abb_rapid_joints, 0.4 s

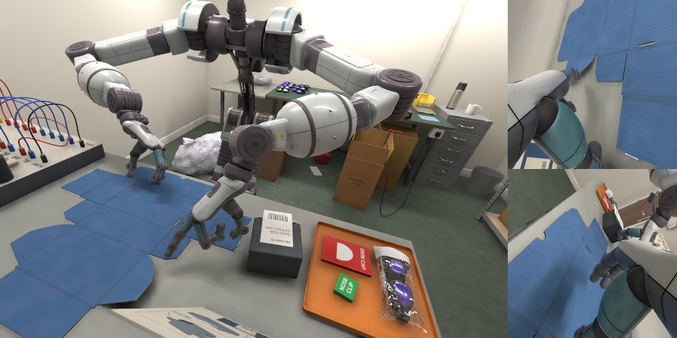R joints 86 56 -85 122 53 -34 -23, 631 -72 60, 52 5 -85, 2 100 7, 80, tips 21 8 153, 30 108 155, 6 108 154. L joints 97 55 -89 102 55 -53 7, 762 274 45, 12 35 -93, -73 67 16, 69, tips 24 -26 133, 37 -177 120, 9 -54 93. Torso joints 473. Base. Camera 1109 436 491, -82 -25 -51, -34 94 9
T_ROB_R: MoveAbsJ [86.1,55.8,-84.9,121.7,52.8,-34.1,-23.3], vmax, fine, tool0;
T_ROB_R: g_MoveTo 79.9;
T_ROB_R: Set_thumb [21.4,7.6,153.0];
T_ROB_R: Set_index [30.1,108.1,154.7];
T_ROB_R: Set_middle [5.8,107.7,154.0];
T_ROB_L: MoveAbsJ [96.8,55.3,-89.4,102.1,54.7,-53.5,6.9], vmax, fine, tool0;
T_ROB_L: g_MoveTo 69.4;
T_ROB_L: Set_thumb [24.0,-25.9,133.3];
T_ROB_L: Set_index [37.3,-176.9,119.6];
T_ROB_L: Set_middle [8.6,-54.4,92.9];
Set_torso [472.7];
Set_base [0.0,0.0,0.0];

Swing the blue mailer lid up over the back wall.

T_ROB_R: MoveAbsJ [83.2,56.1,-85.3,122.1,48.8,-32.2,-23.6], vmax, fine, tool0;
T_ROB_R: g_MoveTo 80.1;
T_ROB_R: Set_thumb [21.4,8.2,153.8];
T_ROB_R: Set_index [30.0,107.9,154.7];
T_ROB_R: Set_middle [5.8,107.8,154.0];
T_ROB_L: MoveAbsJ [96.9,55.3,-89.4,102.2,54.7,-53.6,6.9], vmax, fine, tool0;
T_ROB_L: g_MoveTo 69.3;
T_ROB_L: Set_thumb [24.2,-26.0,133.4];
T_ROB_L: Set_index [37.1,-177.2,119.4];
T_ROB_L: Set_middle [8.9,-54.4,93.1];
